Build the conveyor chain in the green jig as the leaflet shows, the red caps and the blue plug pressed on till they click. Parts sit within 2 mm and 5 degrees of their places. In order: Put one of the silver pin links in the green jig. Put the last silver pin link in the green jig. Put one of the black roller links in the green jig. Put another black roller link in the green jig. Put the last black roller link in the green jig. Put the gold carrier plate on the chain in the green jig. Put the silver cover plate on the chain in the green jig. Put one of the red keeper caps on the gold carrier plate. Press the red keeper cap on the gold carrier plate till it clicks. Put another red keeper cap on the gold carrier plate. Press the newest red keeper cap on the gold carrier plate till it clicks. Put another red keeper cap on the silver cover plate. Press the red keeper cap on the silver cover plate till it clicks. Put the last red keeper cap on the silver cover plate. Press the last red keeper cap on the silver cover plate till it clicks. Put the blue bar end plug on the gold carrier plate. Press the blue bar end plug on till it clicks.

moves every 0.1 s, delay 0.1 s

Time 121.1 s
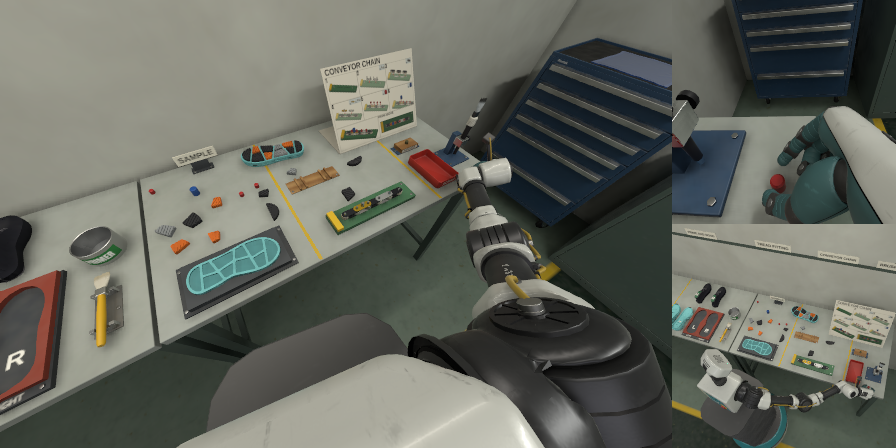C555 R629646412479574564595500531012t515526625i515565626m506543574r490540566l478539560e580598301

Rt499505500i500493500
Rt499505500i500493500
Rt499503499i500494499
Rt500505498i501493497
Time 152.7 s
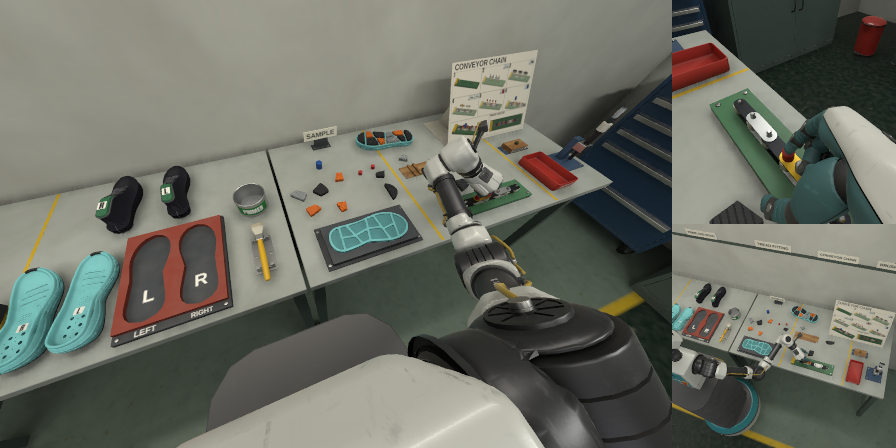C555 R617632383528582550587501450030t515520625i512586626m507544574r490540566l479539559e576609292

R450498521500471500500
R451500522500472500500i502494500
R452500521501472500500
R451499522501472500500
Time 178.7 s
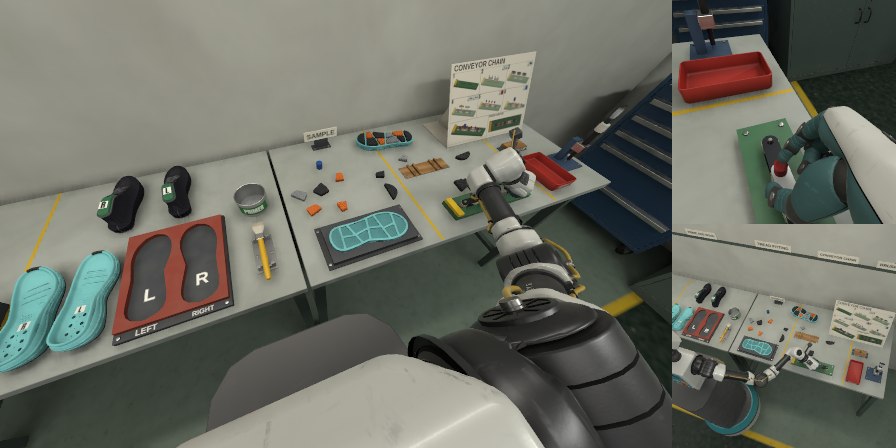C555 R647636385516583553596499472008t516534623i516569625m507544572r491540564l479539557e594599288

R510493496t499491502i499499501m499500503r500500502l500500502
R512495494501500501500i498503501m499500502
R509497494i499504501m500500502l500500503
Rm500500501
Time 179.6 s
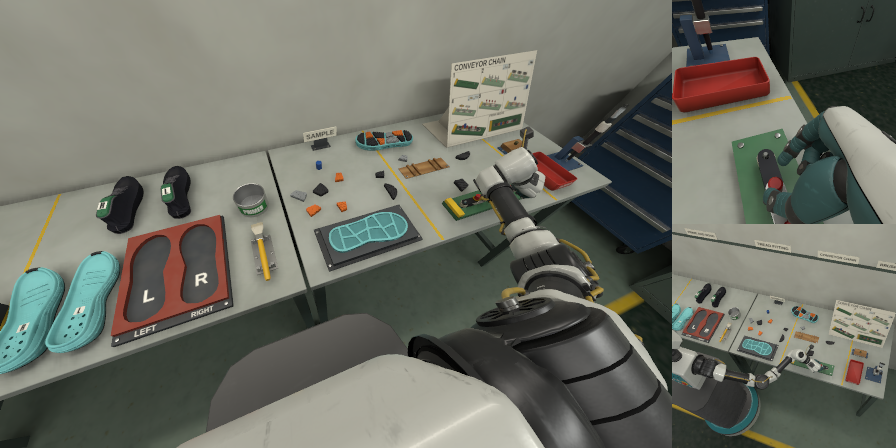C555 R651635383515583554596500473014t515527625i515567625m506543574r491540565l479539560e598596285

R497508500
R497507500
hold
hold
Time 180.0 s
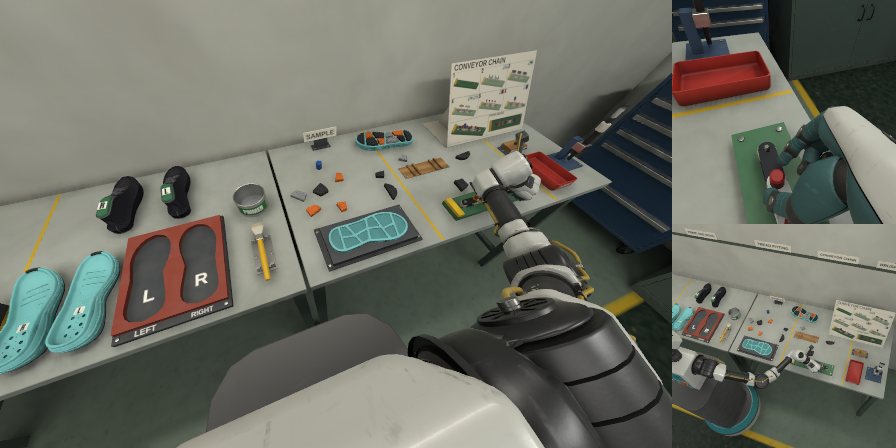C555 R650639383515583554596500473014t515527625i515567625m506543574r491540565l479539560e595598286

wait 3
Rt500507500i500496500
hold
Ri500495500
Rt500500499i500495500
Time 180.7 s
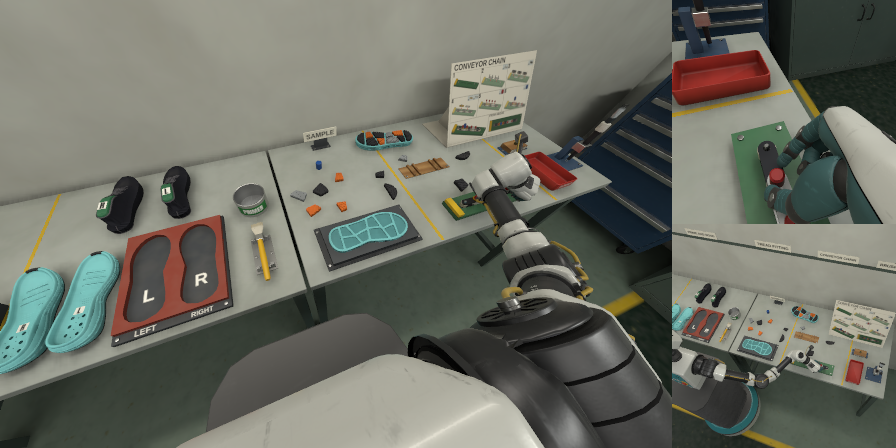C555 R650638383515583554596500473008t515531625i515565625m506543574r491540565l479539560e596598286

Ri500495500
Ri501495500
Rt500505499i501497499
Rt500509498i501493497m500500498r499501498l500501498
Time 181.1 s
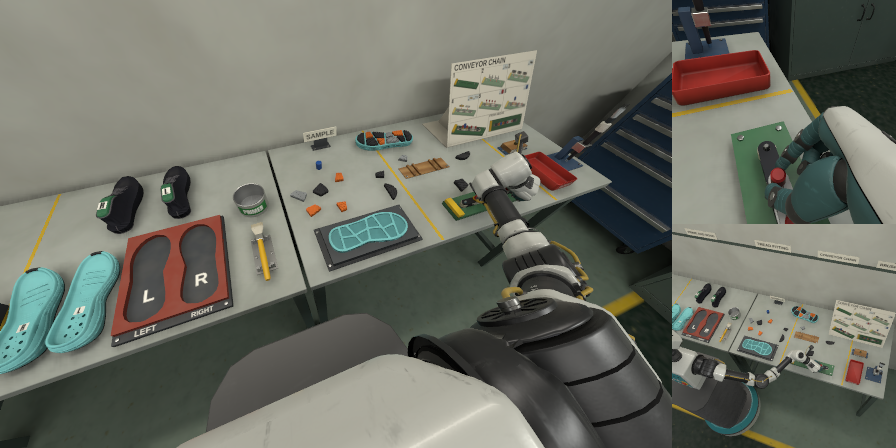C555 R650638383515583554596500472006t515531624i516560626m506543574r491540565l479539560e595598286

Rt500508499i500495498m500500497r500500497l500500497
Rt500506499m500500497r500500497
Ri501494498m500500497r500500497l501500497
R499499498500500499500m500500497r500500497
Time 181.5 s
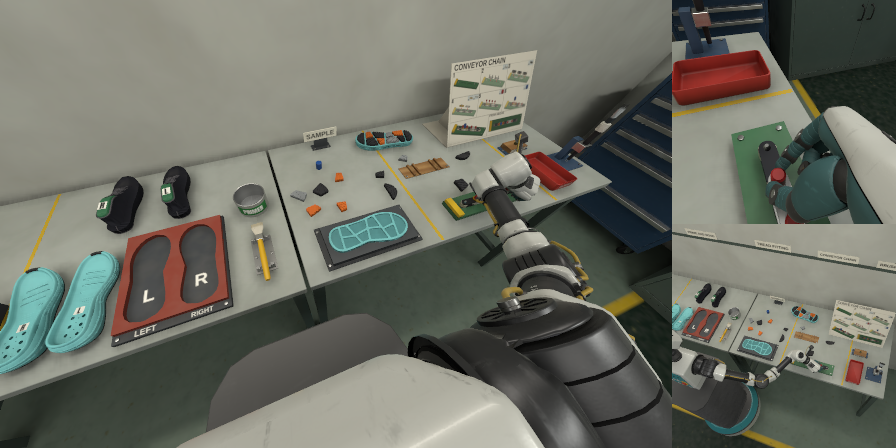C555 R650638384515583554596500473004t515533624i516560625m506544571r490540563l479539557e596598286

Rt500506498i501493498m500500497r500500497l501501498
Rt500507498m500500497r500501497l500500498
Ri501492498m500500497l500500498
R500498499m500500497l500501498
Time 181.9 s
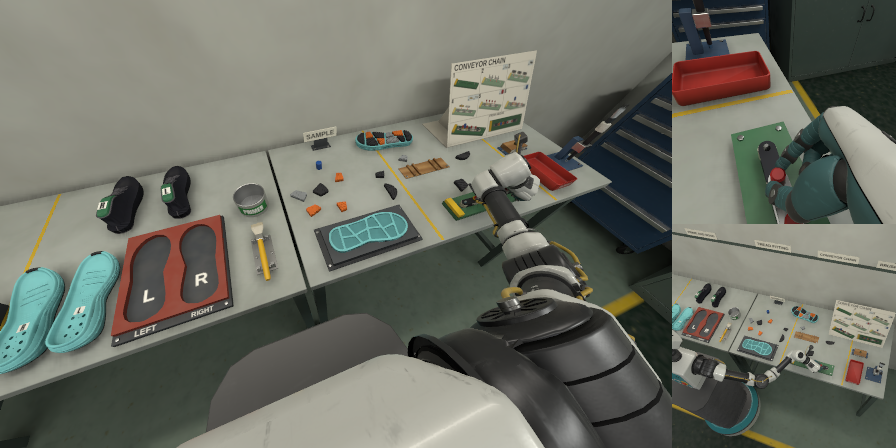C555 R650639383516583554596499473004t516533624i516560625m506544567r491541559l479540553e596598286

R500497499t500508498m500500497r499501498
Rt500509498i502491497m500500497l500501499
R499496499m500501498l500501499
R499495499t500509497r500501499l500501499
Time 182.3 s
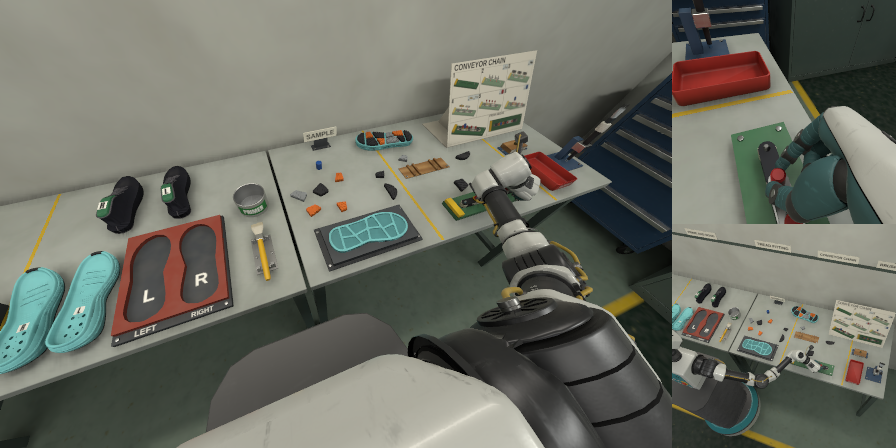C555 R650638383516583554596500473003t516533624i516559625m506544564r490541557l479541552e595598286

Rt500510497i501491497m500501499
hold
R499496498t501510497r500501499
Ri501490497
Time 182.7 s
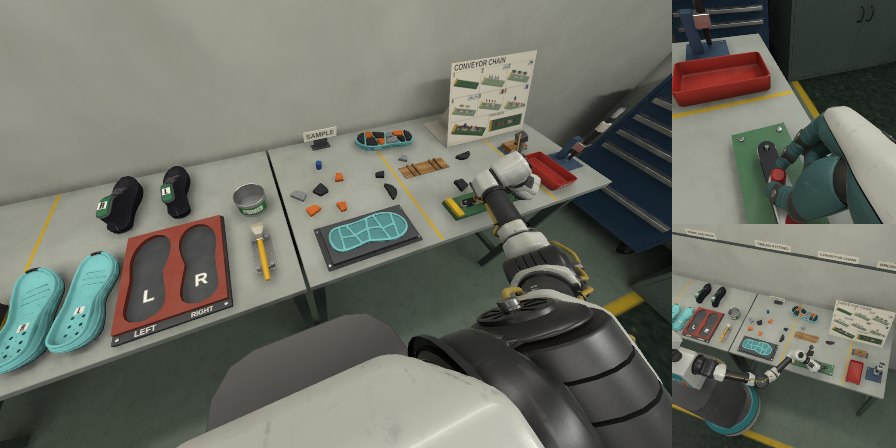C555 R650638383516583554596499473004t515533624i516560625m506545563r490542556l478542551e596598286

hold
Rt502511496i502490496
Ri502489496
R499498499t502512496i502488496
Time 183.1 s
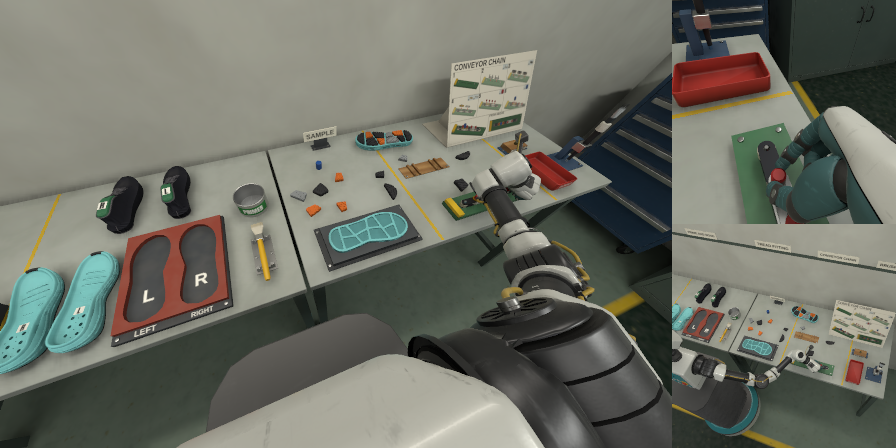C555 R650638383516583554596499473004t515534624i516559625m506545563r490543556l478542551e596598285

R499499499t502513496
R499500498i502488496
R499500498
Ri502487495
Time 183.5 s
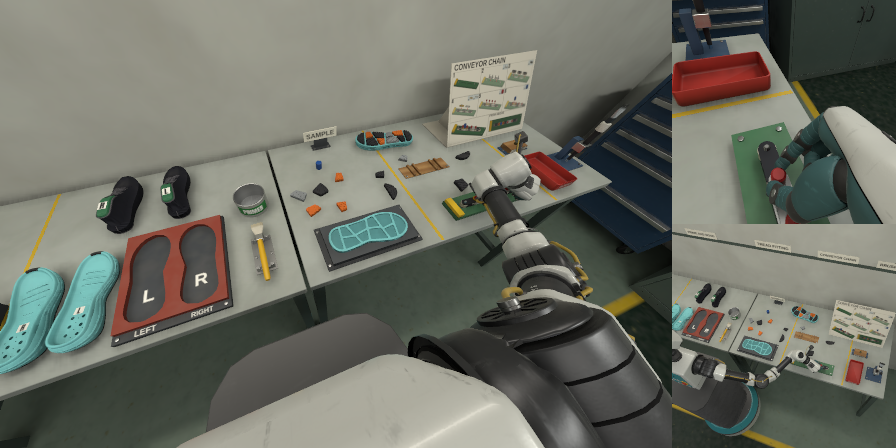C555 R650639383516583554596499473003t516534624i516560625m506545563r490543556l478542551e595598286

hold
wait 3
R498498498
hold
hold
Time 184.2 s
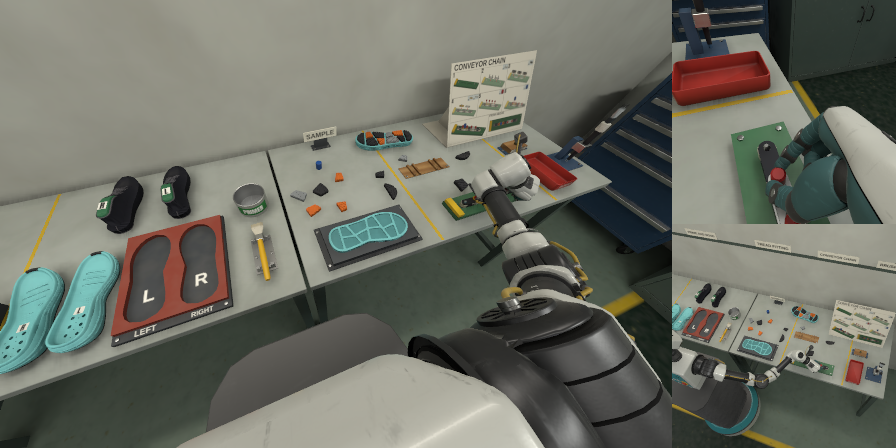C555 R650639383516583554596499473003t516534624i516560625m506545563r490543556l478542551e595598286

hold
Rt500506498i501494498
Rt500499500i500499500
Rt500498500i500502500
Rt500496500i500504500
Rt500489500i500511500m500500502r500499502l500499501
Rt499481500i499517500m500497504r500497503l500500503
Ri499513500m500498507r500498506l500499503
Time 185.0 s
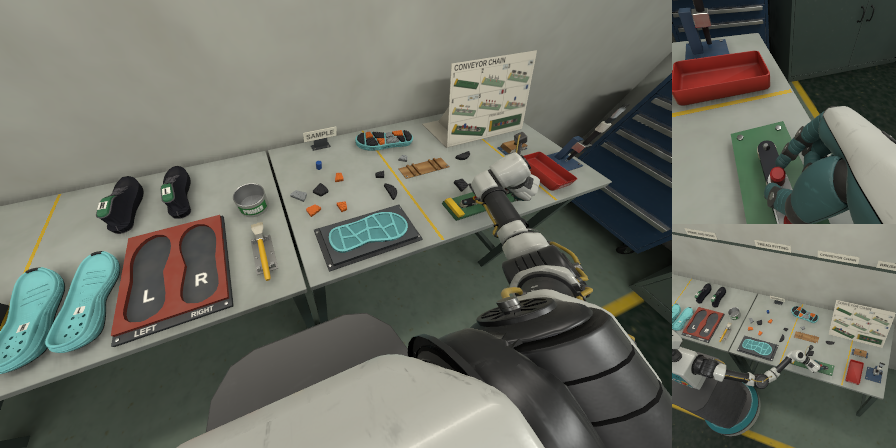C555 R650639383516583554596499473016t516526624i516568625m506545564r490542557l478541552e595598286

Rt499492500m500499508r500499504l501498506
Rt500499500m500500506
Rm500501504r500500502l500500503
Rr500500502l500500502
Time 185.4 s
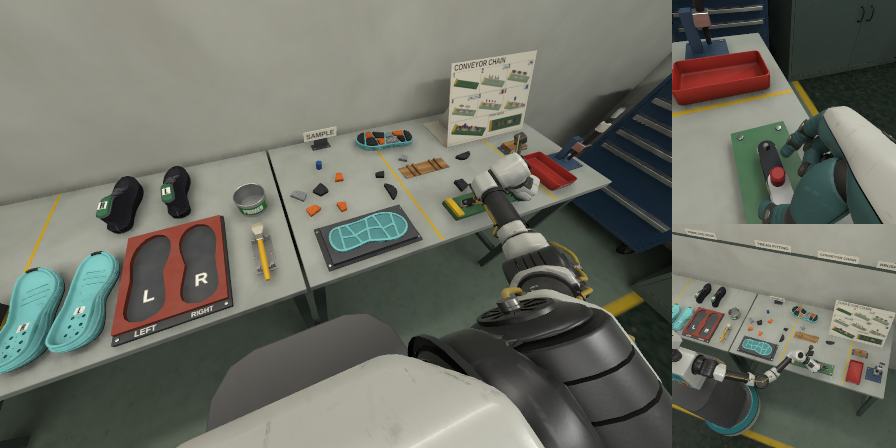C555 R650639383516583554596499473031t515514624i515578625m506543572r490540562l479539557e595598286

Rr500500502
R499491499m500500501r500500502
R499478499r500500502
R489472501500497500500r500500502
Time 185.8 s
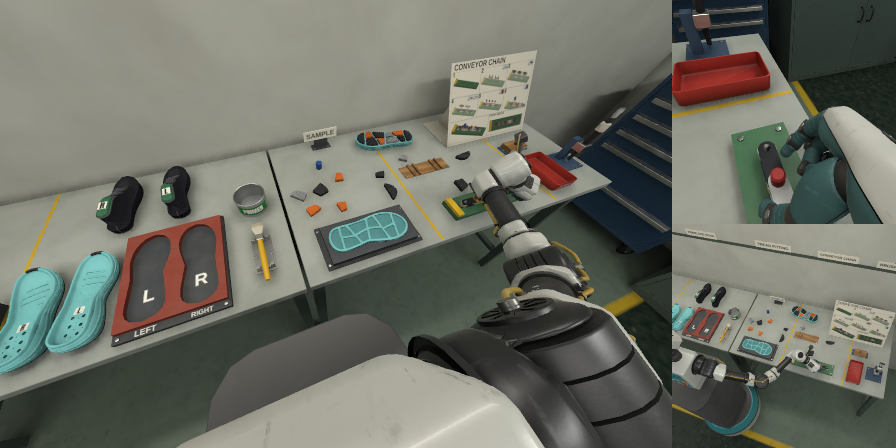C555 R650637383516583554596499472031t515515624i515578625m506544574r490540564l478539559e596598285

R470477505500491500500
R453486508500486500500
R446493510500484500500
R445497511500484501500
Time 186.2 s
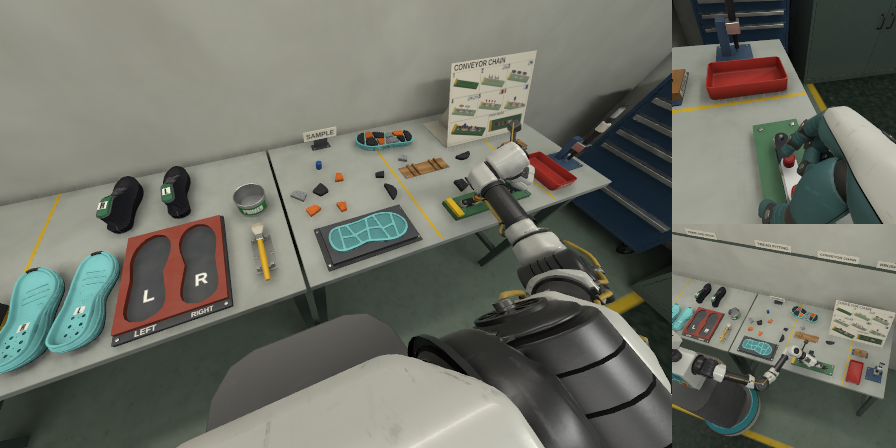C555 R637629386509583556599499485031t515515624i515578625m506544574r490540566l478539559e600595282

R445499511500484501500
R445499512501483500500
R446499511501483500500
R445498511500483500500
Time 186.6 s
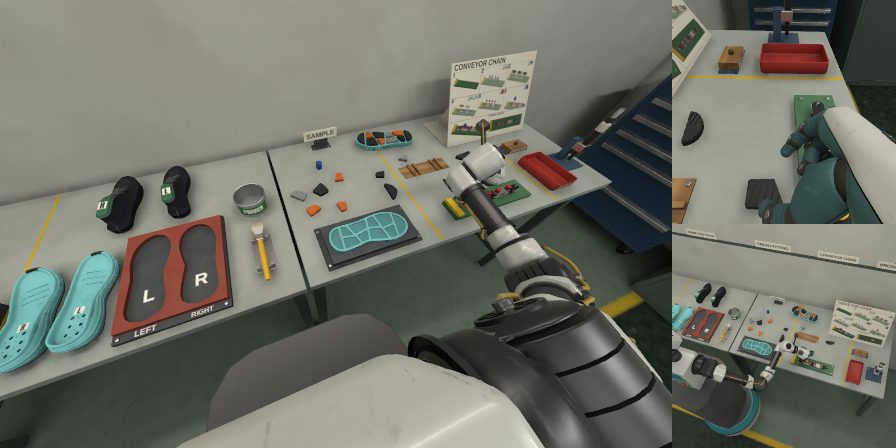C555 R615630391496582557600499508031t515515624i515578625m506544574r490540566l478539559e597601281

R445498511500484500500
R444498512500484501500
R445499512500483501500
R446498512500483500500
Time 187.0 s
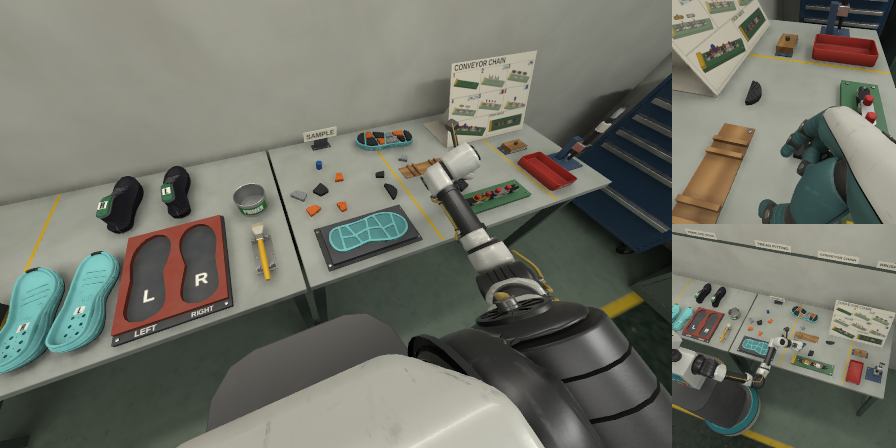C555 R590630396481583553594500533031t515515624i515578625m506544574r490540566l478539559e584610283

R446498512501484500500
R445498512501484500500
R445498511500484500500
R445498511500483500500
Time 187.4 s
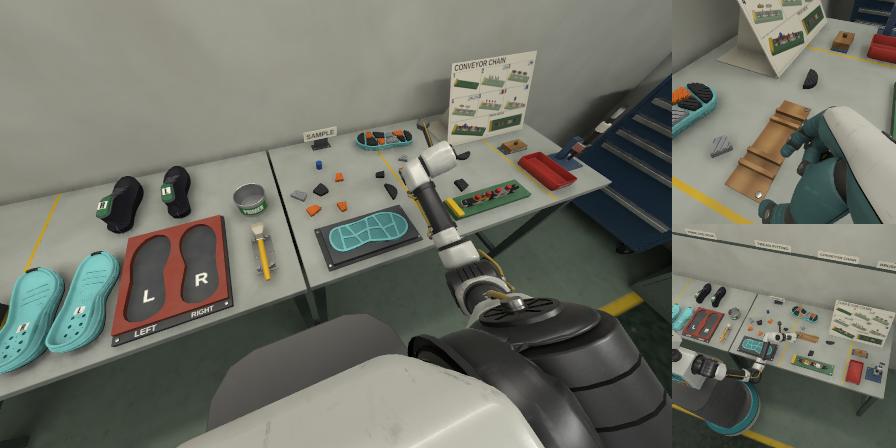C555 R568630401470583548585499553031t515515624i515578625m506544574r490540566l478539559e570616287

R445498512500483501500
R446499512500484501500
R445498512501484500500
R445498511501484500500
